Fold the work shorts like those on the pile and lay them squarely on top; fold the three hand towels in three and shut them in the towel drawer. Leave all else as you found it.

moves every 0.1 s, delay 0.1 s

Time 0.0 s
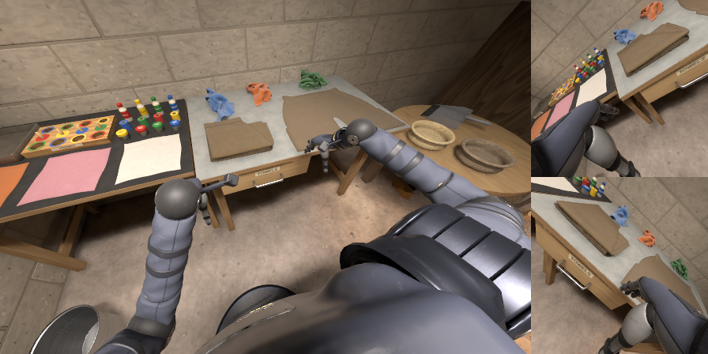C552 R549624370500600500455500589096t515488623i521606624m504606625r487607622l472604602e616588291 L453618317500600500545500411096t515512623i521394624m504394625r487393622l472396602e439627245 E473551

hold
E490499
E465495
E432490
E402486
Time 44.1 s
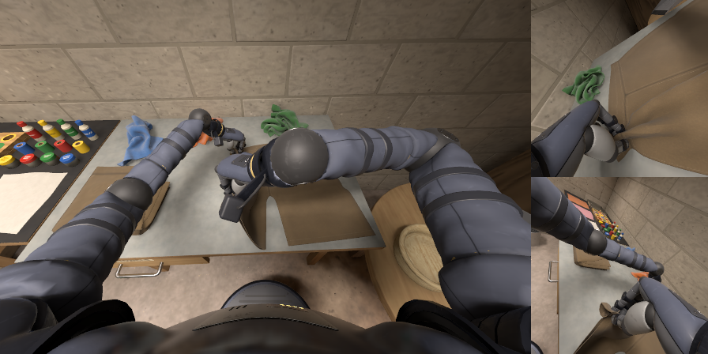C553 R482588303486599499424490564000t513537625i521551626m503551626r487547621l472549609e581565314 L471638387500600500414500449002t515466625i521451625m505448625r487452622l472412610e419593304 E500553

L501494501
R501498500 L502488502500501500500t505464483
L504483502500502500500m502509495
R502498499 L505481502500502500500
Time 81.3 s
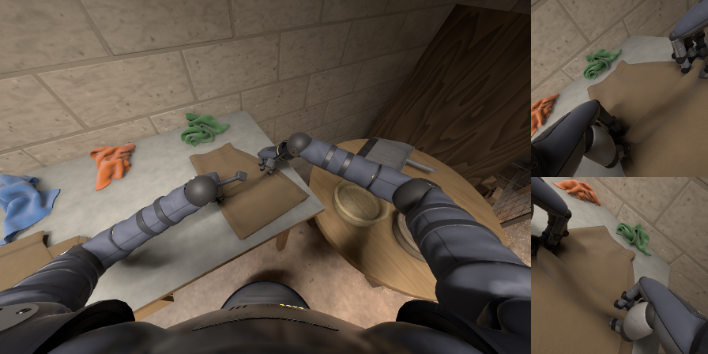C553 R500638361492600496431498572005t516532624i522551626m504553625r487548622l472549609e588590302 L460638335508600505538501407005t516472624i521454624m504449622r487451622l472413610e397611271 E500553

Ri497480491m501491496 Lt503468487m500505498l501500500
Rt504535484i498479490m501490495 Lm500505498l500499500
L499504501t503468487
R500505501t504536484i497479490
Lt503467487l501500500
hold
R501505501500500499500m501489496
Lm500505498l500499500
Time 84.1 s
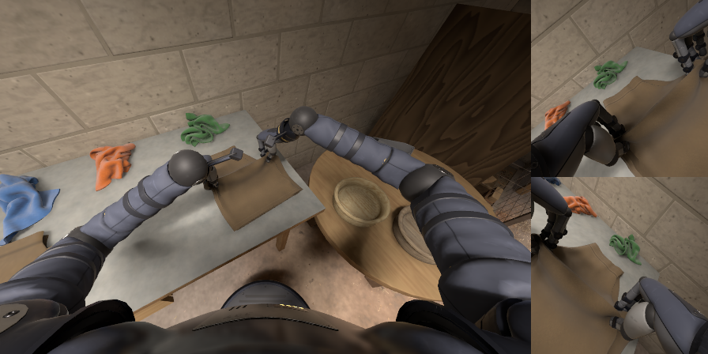C553 R500618361493600496431498572004t515532625i521550626m503552626r487548622l472549609e589582305 L459618335507600504537501407003t516470624i521452625m504451623r487452622l472412610e399605280 E500553

hold
R500494500501501500500 L500494500501500500500
R500486501502501501500 L500487500502501501500
R500478501503501502500 L500479500503501502500
R500473501504501502500 L500473501503501502500e502489515
R500470502504501502500 L500470502504501502500e494475520
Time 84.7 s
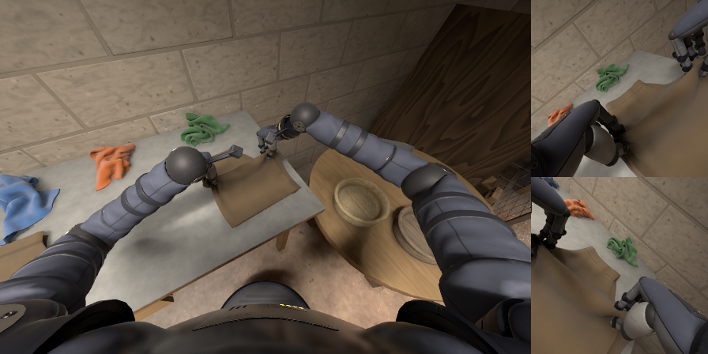C553 R500613362491600498431495573004t515532625i521550626m503552626r487548622l472549609e590581306 L459613335506600506536504407003t516470624i521452625m504451623r487452622l472412610e399604282 E500553

R500469502504501503500 L499470503504501503500e486461523
R501469502505502503500 L499470504504501503500e487457522
R502470501505502503500 L499470505505502503500e488460517
R503471500506504503500 L500471506506505503500e487462511
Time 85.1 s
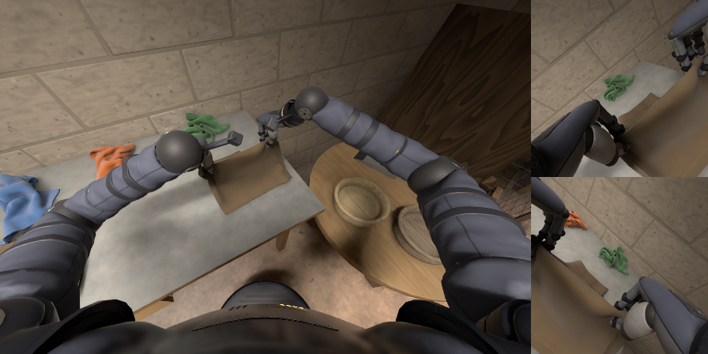C553 R500598363487599506434487574004t515532625i521550626m503552626r487548622l472549609e592575307 L459598337502599513535512407003t516469624i521452625m504451623r487452622l472412610e395586293 E500553

R503471500507507503500 L499472508506508503500e484464505
R504473500507509503500 L498472512507509502500e485467501
R505474501507510503500e505491500 L498473515507510502500m500505497e487476498
R507474502508511503500 L498474518507511503500
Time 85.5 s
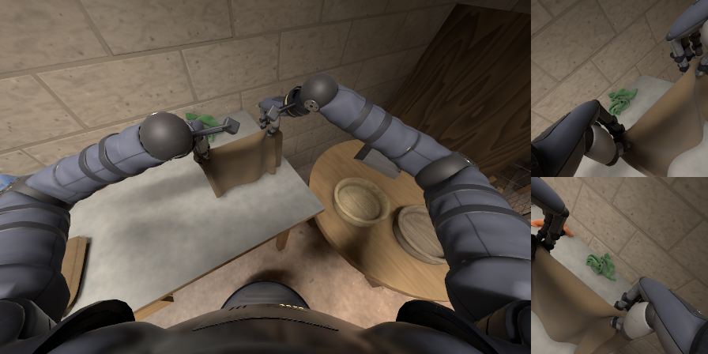C553 R502586364483597517443476578004t514532624i521551626m503552626r487548622l472549609e594572307 L458586342500597523523522405003t516469624i521452625m504451623r487452622l472412610e389572294 E500553

R507475502508511503500 L499475521508511503500
R507476501508510503500 L499476522508510503500
R506478501507510502500m502488494 L499477522508510503500
R505480501508512501500 L500479521509512502500
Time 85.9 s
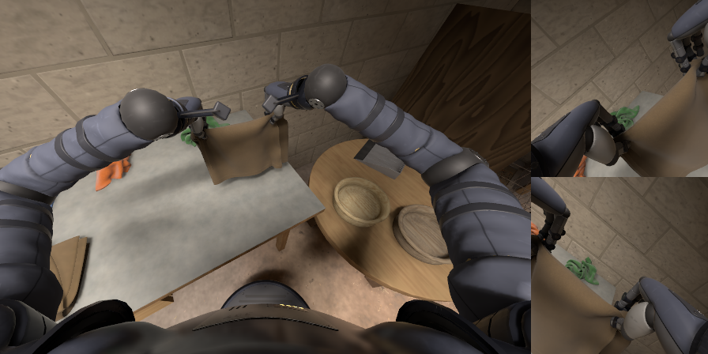C553 R505576365483593531457464583004t514533624i521551626m503553626r487548622l472549609e595570307 L458576351500594533507533406003t517469624i521451625m504451623r487452622l472412610e386568293 E500553

R504481500509514501500 L500481520510514501500
R503482497510514501500 L500482521510515500500i497520490
R504482496510515500500 L502482521510515500500
R504484496510514500500 L503484521510514500500
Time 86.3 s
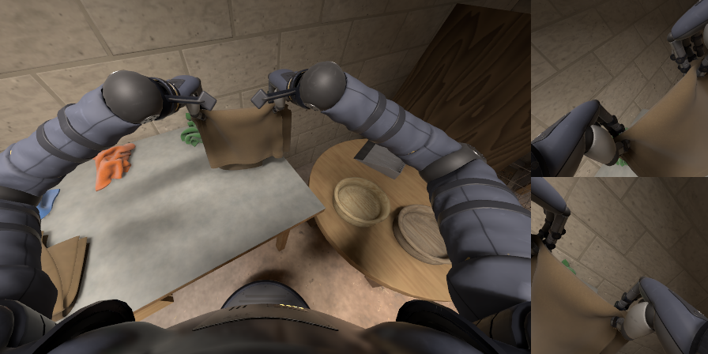C553 R506569365488589544472454584004t513533624i521551626m506553627r487548622l472549609e593569308 L458569360505590544490544411003t517468624i521451625m504451623r487452622l472412610e383568290 E500553

R504486496509513500500 L504487520510513500500
R503490497507511500500e492495505 L503491517508511500500
R502493497505508500500e494494504 L502493512505508500500
R501496498 L501496506503504500500
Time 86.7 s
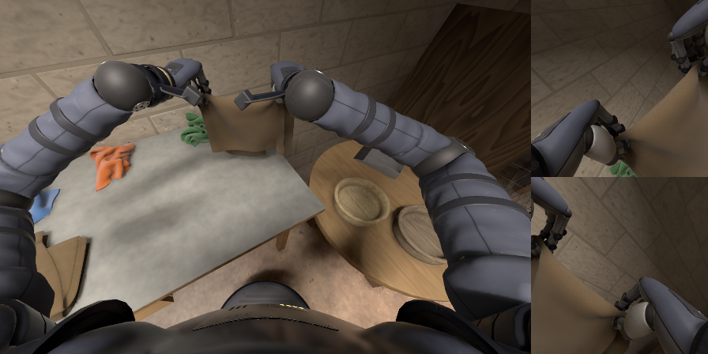C553 R508563364497582557488444582004t513533624i521550626m507554627r487548622l472549609e588567311 L460563368514584553474555420003t518468624i522451625m504451623r487453622l472412610e381568287 E500553

hold
hold
hold
hold
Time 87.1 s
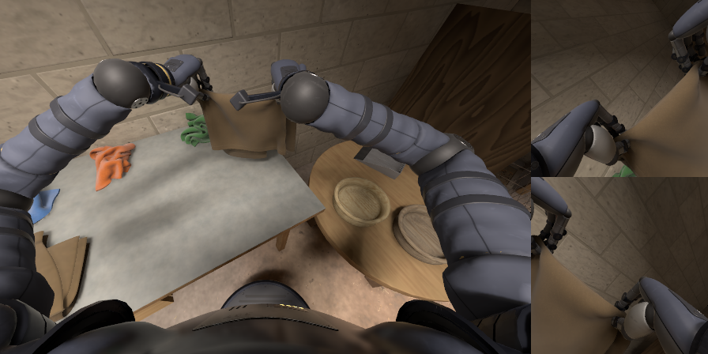C553 R509562364499581558491442581003t512534624i521550626m507554627r487548622l472549609e587566311 L460562370516582555471557423002t518468624i522451625m504451623r487453621l472412610e381568287 E500553

hold
L500499500
hold
hold
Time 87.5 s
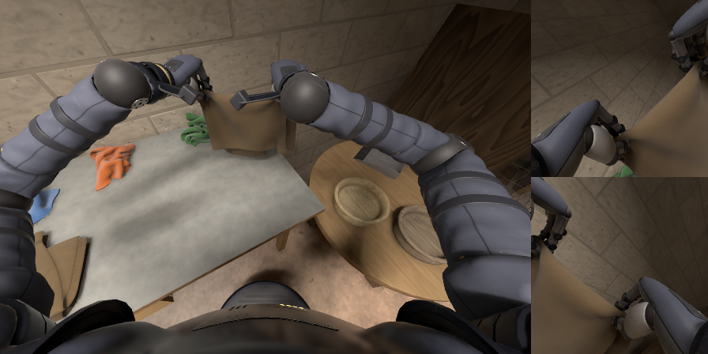C553 R509562364499581558491442581003t512534624i521550626m507554627r487548622l472549609e587566311 L460562370516582555471557423002t518468624i522451625m504451623r487453621l472412610e381568287 E500553

hold
hold
hold
hold
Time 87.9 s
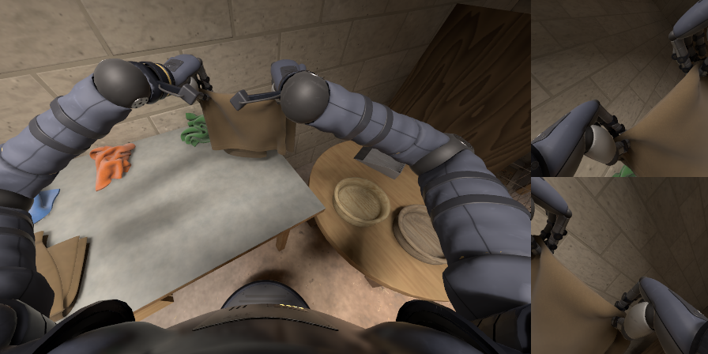C553 R509562364499581558491442581003t512534624i521550626m507554627r487548622l472549609e587566311 L460562370516582555471557423002t518468624i522451625m504451623r487453621l472412610e381568287 E500553

hold
hold
hold
hold
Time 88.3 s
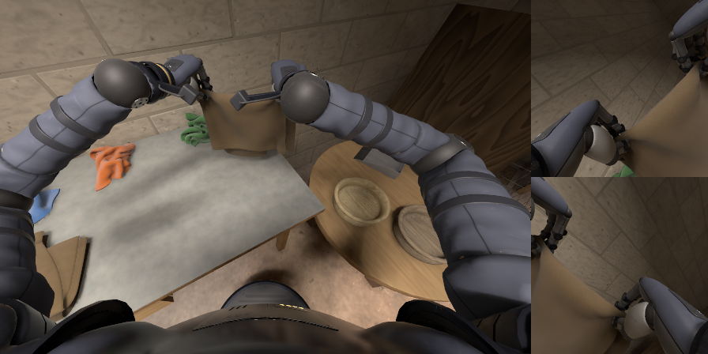C553 R509562364499581558491442581003t512534624i521550626m507554627r487548622l472549609e587566311 L460562370516582555471557423002t518468624i522451625m504451623r487453621l472412610e381568287 E500553

hold
hold
hold
hold
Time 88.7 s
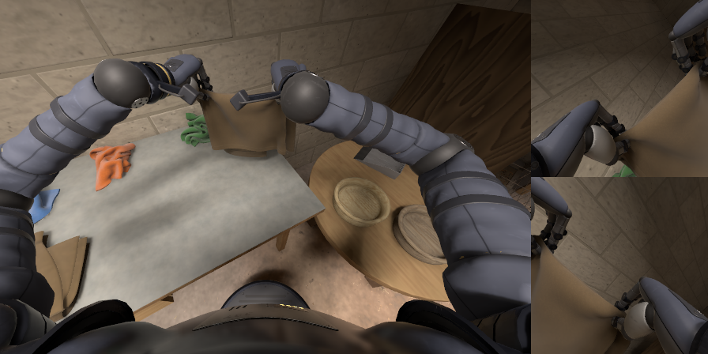C553 R509562364499581558491442581003t512534624i521550626m507554627r487548622l472549609e587566311 L460562370516582555471557423002t518468624i522451625m504451623r487453621l472412610e381568287 E500553

hold
B500500501
B500500506
B500500514
B500500522
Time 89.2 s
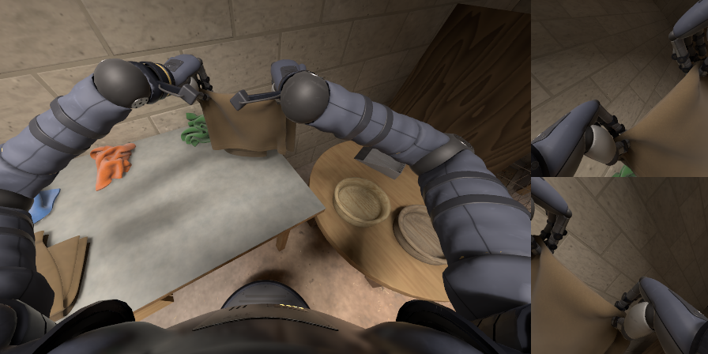C553 R509562364499581558491442581003t512534624i521550626m507554627r487548622l472549609e587566311 L460562370516582555471557423002t518468624i522451625m504451623r487453621l472412610e381568287 E500553

L498500499 B500500530
B500500537
R499499499 B500500544
L499499499 B500500550
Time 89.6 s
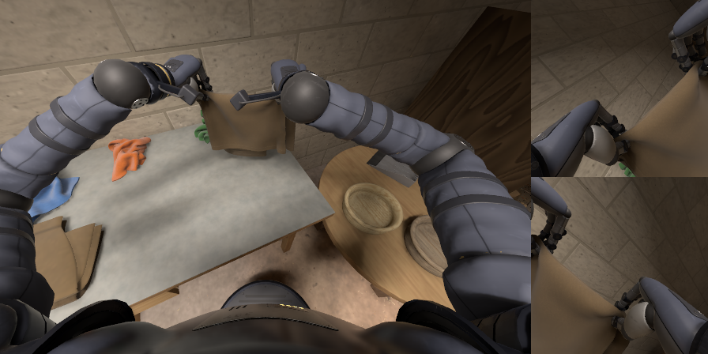C553 R509562364499581558491442581004t513534624i521550626m507554627r487548622l472549609e587566311 L460562370516582555471557423002t518468624i522451625m504451623r487453621l472412610e381568287 E500553

B500500556
L499499499 B500500562
R499499499 L499499499 B500500567
B500500572
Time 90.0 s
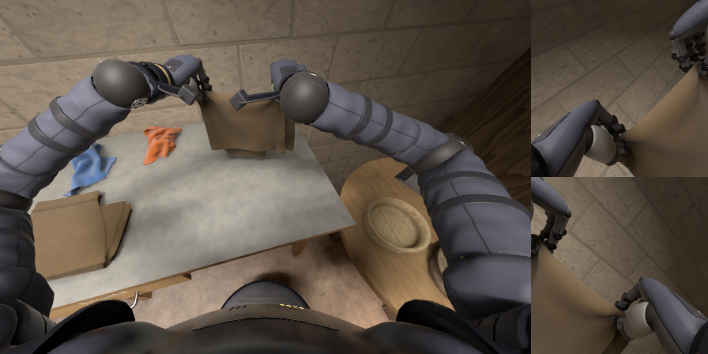C553 R508562364499581558491442581004t513534624i521551626m507554627r487548622l472549609e584566313 L460562370516582555471557423003t517468624i522451625m504451623r487453621l472412610e379568284 E500553

L499499499 B500500575
B500500579
B500500581
B500500584
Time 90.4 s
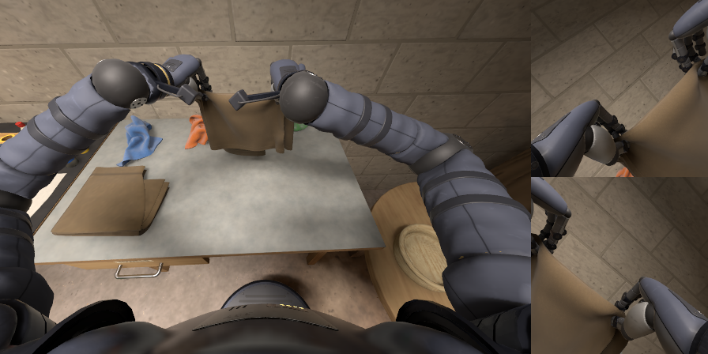C553 R508562364499581558491442581004t514534624i521551626m507554627r487548622l472549609e584566314 L460562370516582555471557423003t517468623i522451625m504450623r487453621l472412610e379568283 E500553

B500500585
Lm501506497 B500500586
B500500585
R500499499 B500500584
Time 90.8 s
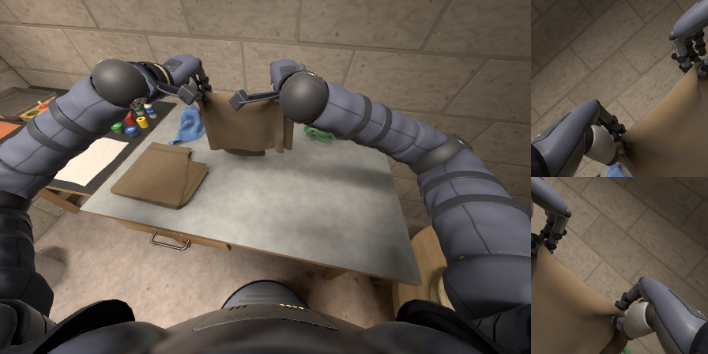C553 R508562364499581558491442581004t514534624i521551626m507553627r487548622l472549609e584566314 L460562370516582555471557423003t516468623i522451625m504450624r487453622l472412610e379568283 E500553

B500500583
L500499499 B500500581
B500500577
B500500573
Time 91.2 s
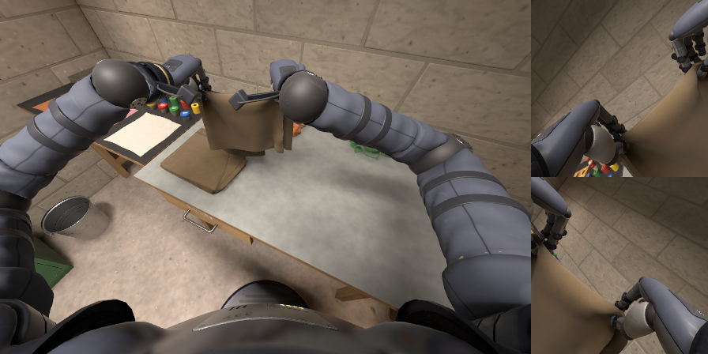C553 R508562364499581558491442581004t515534624i521551626m506553627r487548622l472549609e584566314 L460562370516582555471557423003t516468623i522451625m504450624r487452622l472412610e379568283 E500553

B500500569
B500500565
B500500559
B500500553
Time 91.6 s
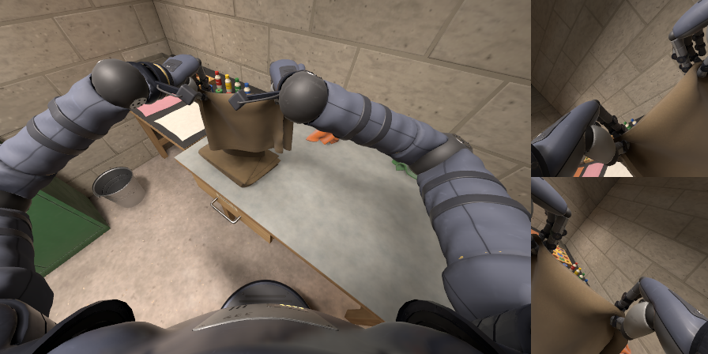C553 R508562364499581558491442581004t515534624i521551626m506553627r487548622l472549609e587566311 L460562370516582555471557423003t516468623i522451625m504450624r487452622l472412610e381568287 E500553

R502500500 B500500546
L502499500 B500500539
B500500532
R501499499 B500500525
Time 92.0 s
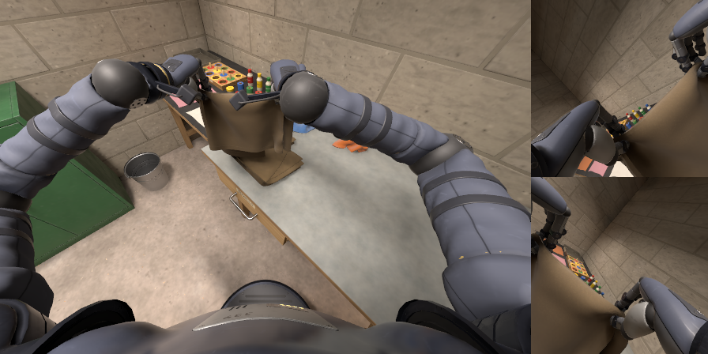C553 R508562364499581558491442581004t515534624i521551626m506553627r487548622l472549609e587566311 L460562370516582555471557423003t515468623i522451625m504450624r487452622l472412610e381568287 E500553

R501499499 B500500518
R502499499 L502500499 B500500510
B501500500
B506500485
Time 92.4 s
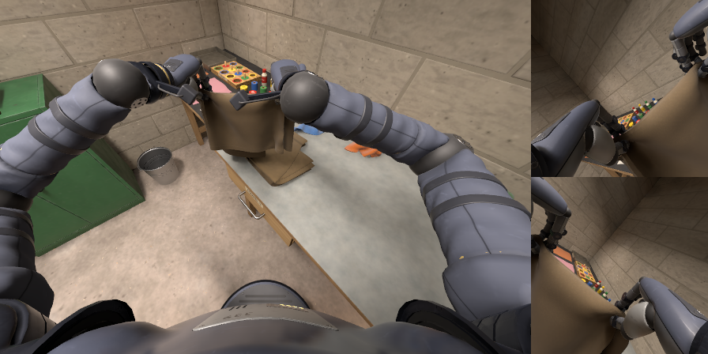C553 R509562364499581558491442581004t515533624i521551626m506553627r487548622l472549609e588566311 L461562370516582555471557423003t515468623i522451625m504450624r487452622l472412610e382568288 E500553

B513500468
L502500503 B519499452
R503501503 B524499440
R503501501500501500500 L503500502 B527498433
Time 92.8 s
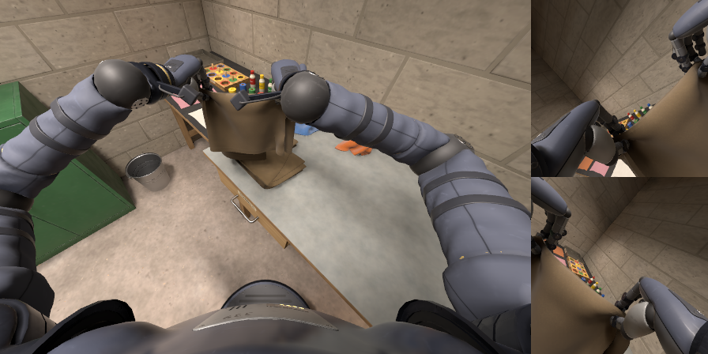C553 R509562364499581558491442581004t515533624i521551626m506553627r487548622l472549609e588566312 L461562370516582555471557423003t515468623i522451625m504450624r487452622l472412610e382568288 E500553

R502500499 B528498432
R501499499 B526498436
B523499445
B518499457
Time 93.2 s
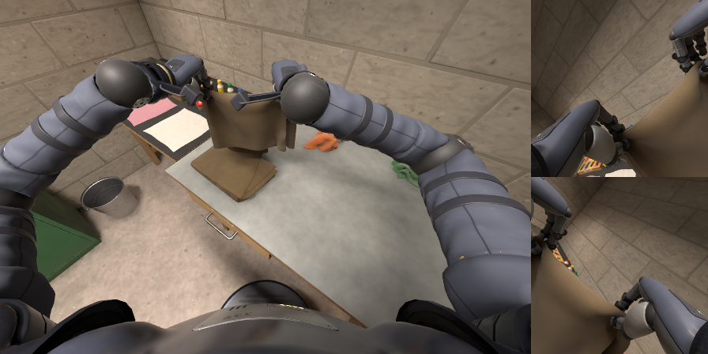C553 R509562364500581558492442581004t515534624i521551626m506553627r487548622l472549609e589566310 L461562370516582554471557423003t516468623i522451625m504450624r487452622l472412610e383568291 E500553

B511499472
R498498497 L498498497 B505500488
R497498496 L497498496
hold
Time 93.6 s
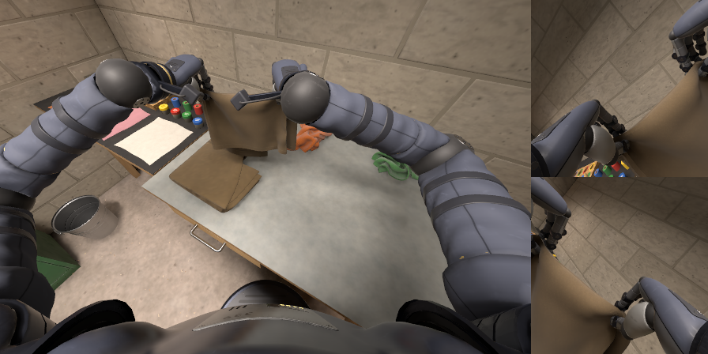C553 R509562364499581558492442581003t515534624i521551626m506553627r487548622l472549609e587566311 L461562370516582554471556423003t516468623i522451625m504450624r487452622l472412610e381568287 E500553

hold
hold
hold
hold
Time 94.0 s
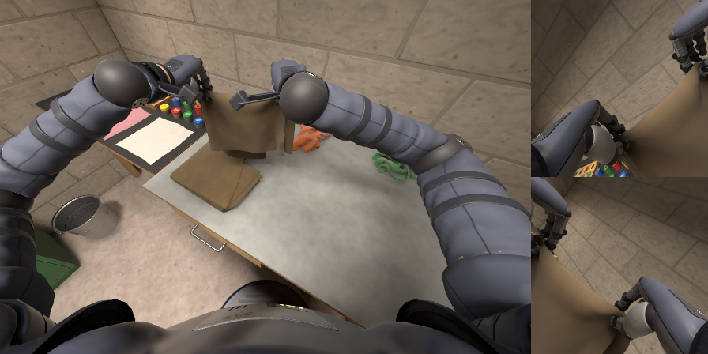C553 R509562364500581558492442581003t515534624i521551626m506553627r487548622l472549609e587566311 L460562370516582555471557423003t516468623i522451625m504450624r487452622l472412610e381568287 E500553

R500499499500499500500
hold
hold
hold
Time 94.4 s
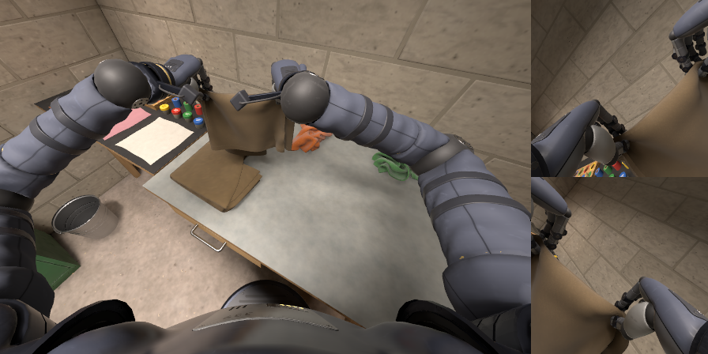C553 R509562364499581558491442581003t515534624i521551626m506553627r487548622l472549609e587566311 L460562370516582555471557423003t516468623i522451625m504450624r487452622l472412610e381568288 E500553

hold
hold
hold
hold
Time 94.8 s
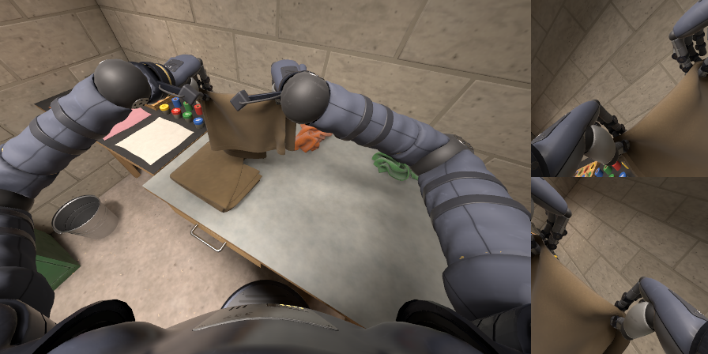C553 R509562364499581558491442581003t515534624i521551626m506553627r487548622l472549609e587566311 L460562370516582555471557423003t516468623i522451625m504450624r487452622l472412610e381568287 E500553

hold
hold
hold
hold
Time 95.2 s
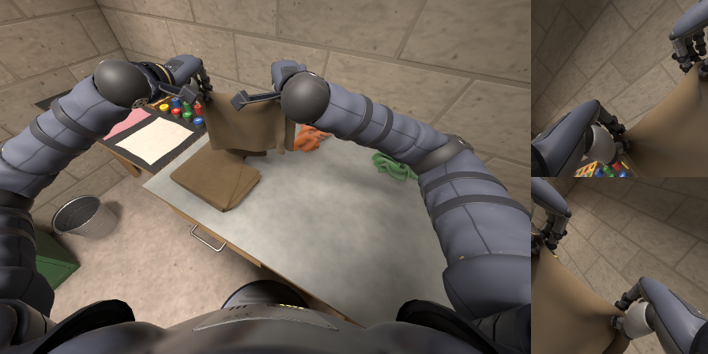C553 R509562364499581558491442581003t515534624i521551626m506553627r487548622l472549609e587566311 L460562370516582555471557423003t516468623i522451625m504450624r487452622l472412610e381568287 E500553

hold
hold
hold
hold
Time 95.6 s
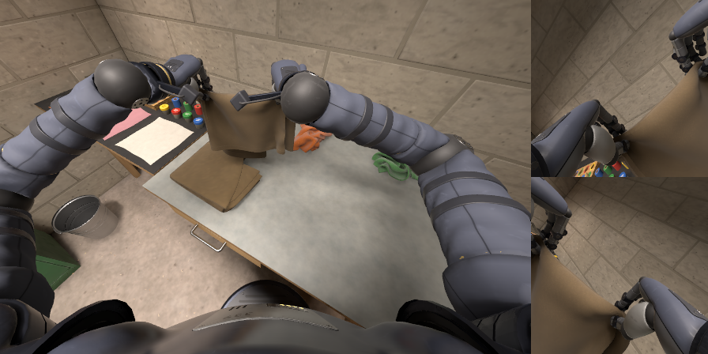C553 R509562364499581558491442581003t515534624i521551626m506553627r487548622l472549609e587566311 L460562370516582555471557423003t516468623i522451625m504450624r487452622l472412610e381568287 E500553

hold
hold
hold
hold
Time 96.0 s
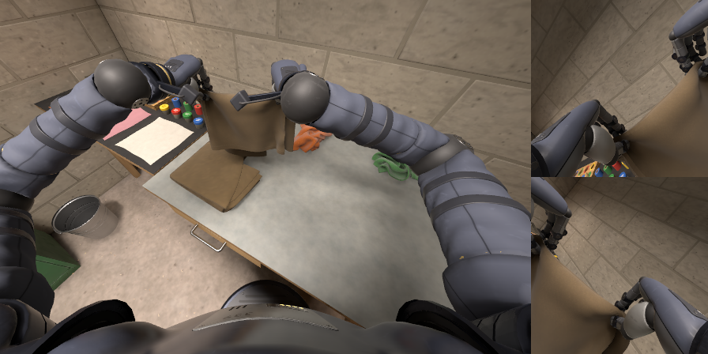C553 R509562364499581558491442581003t515534624i521551626m506553627r487548622l472549609e587566311 L460562370516582555471557423003t516468623i522451625m504450624r487452622l472412610e381568287 E500553

hold
hold
hold
hold
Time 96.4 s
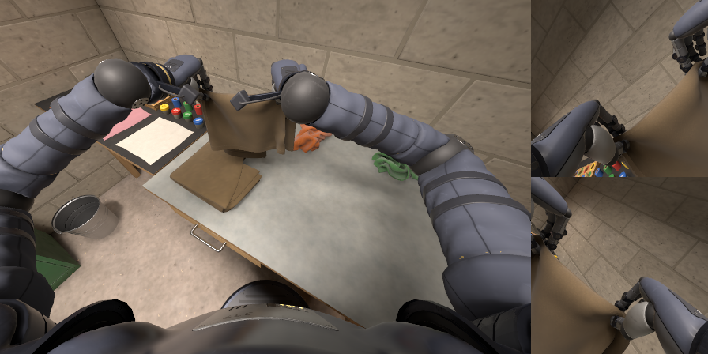C553 R509562364499581558491442581003t515534624i521551626m506553627r487548622l472549609e587566311 L460562370516582555471557423003t516468623i522451625m504450624r487452622l472412610e381568287 E500553

hold
hold
hold
hold
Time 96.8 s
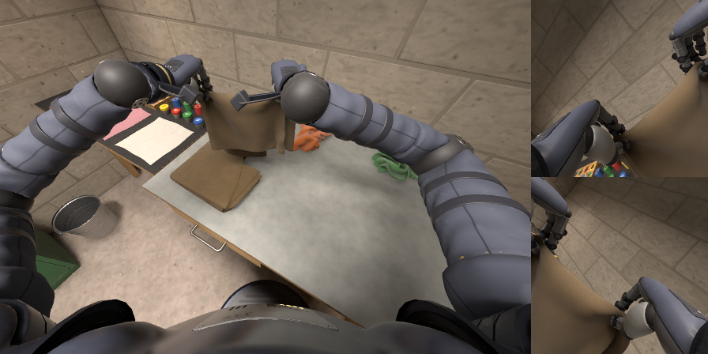C553 R509562364499581558491442581003t515534624i521551626m506553627r487548622l472549609e587566311 L460562370516582555471557423003t516468623i522451625m504450624r487452622l472412610e381568287 E500553

hold
hold
hold
hold
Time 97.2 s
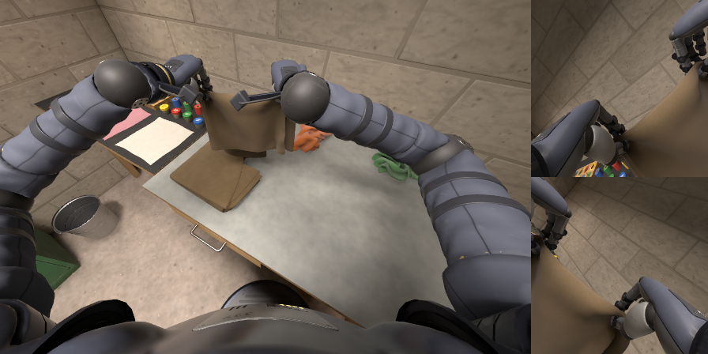C553 R509562364499581558491442581003t515534624i521551626m506553627r487548622l472549609e587566311 L460562370516582555471557423003t516468623i522451625m504450624r487452622l472412610e381568287 E500553

R499499502500501500500 L499499504500501500500
R497499504500503500500 L497499509501503500500
R494500507501504500500 L495500514501504500500
R492500509501505500500 L493500518501505500500
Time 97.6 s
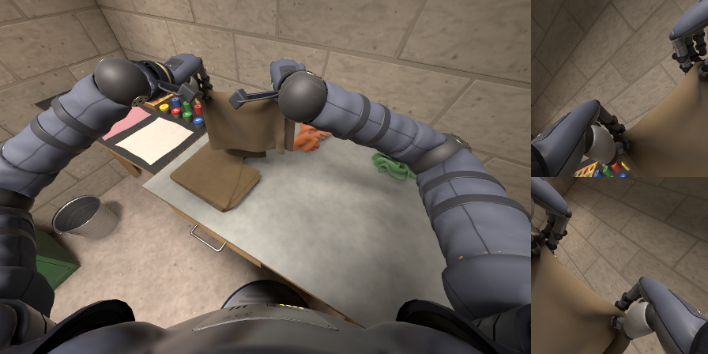C553 R508562365500581558492442581003t515534624i521551626m506553627r487548622l472549609e586566312 L460562372517582555470557424003t516468623i522451625m504450624r487452622l472412610e381568288 E500553

R491499511501506500500 L493500521501506500500
R491499512501507500500 L493499522501507500500
R491500512501507500500 L493499522501507500500
R491500511501506500500 L493499522501507500500
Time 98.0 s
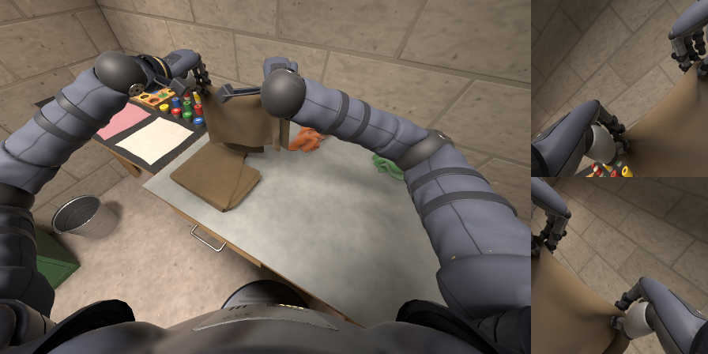C553 R505562370505581559499441581003t514534624i521551626m506553627r487548622l472549609e579565314 L457562381521582554463558427003t516468623i522451625m504450624r487452622l472412610e382567288 E500553

R491500511501506499500 L493500522501506499500
R490500511502507499500 L494500523501506499500
R490500511501507500500 L494500523502507500500
R490499512501506500500 L493499523502507500500
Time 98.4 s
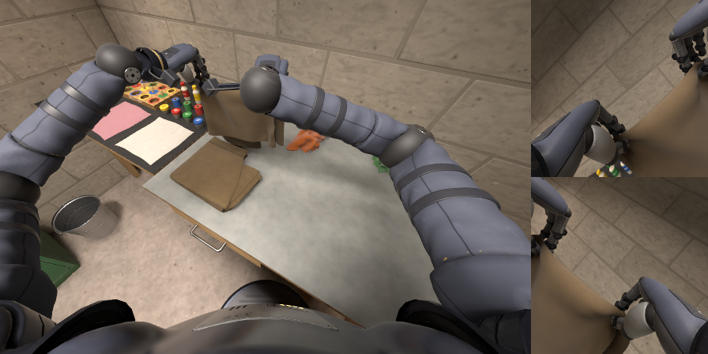C553 R501562375512580559507440580003t514534624i521551626m506553627r487548622l472549609e570564316 L455562391527581552457559431003t516468623i522451625m504450624r487452622l472412610e384566291 E500553

R489500513502506500500 L493500524502506499500
R488502514503507499500 L493501525503506499500
R487505514502507499500e476494502 L493504526503506500500
R488507513502506499500 L493507525502507500500
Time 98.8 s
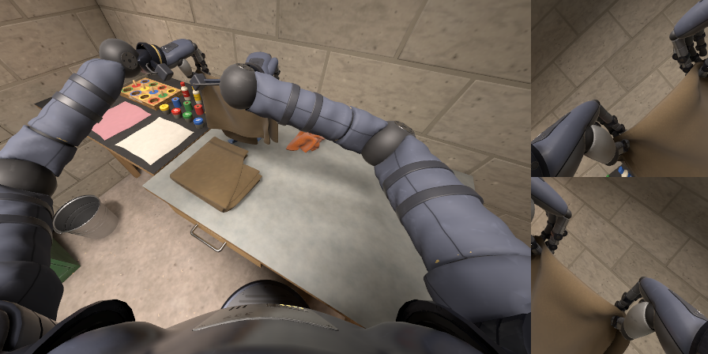C553 R496563381518578560514438577003t514534624i521551626m507553627r487548622l472549609e561563318 L452563401533579551451561438003t516468623i522451625m504450624r487452622l472412610e389567296 E500553

R491508509503506499500 L495508519502506499500
R494510505502505499500 L497511511503505499500
R495515498501503499500 L496515501e501509499
R496519493 L495520494e493509492
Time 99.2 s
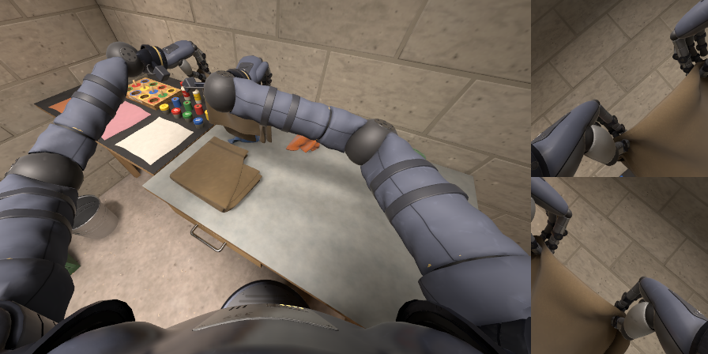C553 R492567385525576560520435574003t513534624i521551626m507553627r487548622l472549609e552564317 L450567410539577551446564445003t517468623i522451625m504450624r487452622l472412610e396570301 E500553

R495522490 L495521490
R494521489 L494521489
R494521488 L494520489
R494518488 L493519488
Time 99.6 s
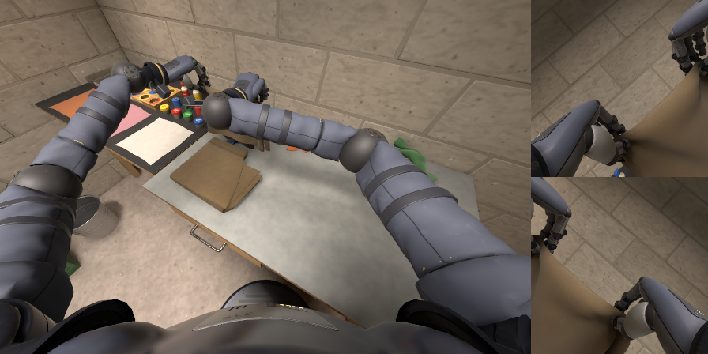C553 R490576382525576560520435573003t513534624i521551626m507553627r487548622l472549609e551568317 L448576407539577551446564445003t517468623i522451625m504450624r487453622l472412610e393574297 E500553

R493518486 L493518486
R492517485e495508498 L492517486
R492518485e496503499 L492517486
R492517486e495498500 L492517486
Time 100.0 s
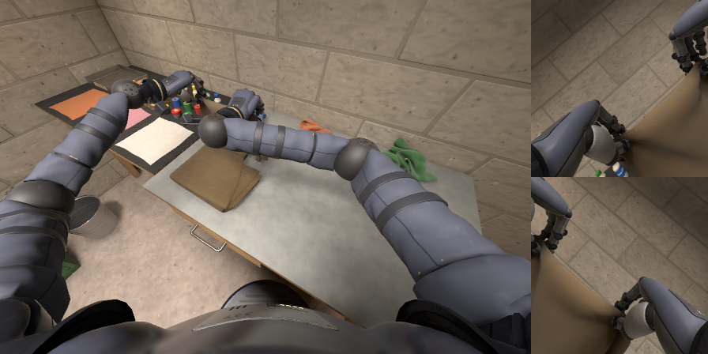C553 R487584376525576560520435573003t513534624i521551626m507553627r487548622l472549609e549573316 L445584400539577551446564445003t517468623i522451625m504450624r487453622l472412610e388580290 E500553

R492516486499500501500e494501499 L492517486
R492516485e494508497 L492517485499501501500
R492517485e493511496 L492516485498501501500
R492516485499500501500e493510496 L491516485
